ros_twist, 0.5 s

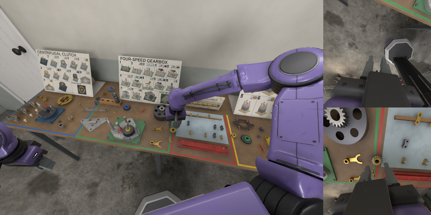R 462 -175 71, 0 0 -100, -16 -99 0, 40. L 355 364 160, 0 0 -100, -27 -96 0, 23. Base. Camera 125 -19 632, 64 -16 -75, -24 -97 0

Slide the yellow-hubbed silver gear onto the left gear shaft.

right_twist: {linear: {x: 0.001, y: -0.002, z: -0.081}, angular: {x: 0.00, y: 0.00, z: 0.00}}
right_gripper: {position: 0.040}
left_twist: {linear: {x: 0.000, y: 0.000, z: 0.000}, angular: {x: 0.00, y: 0.00, z: 0.00}}
left_gripper: {position: 0.023}
cmd_vel: {linear: {x: 0.000, y: 0.000}, angular: {z: 0.000}}
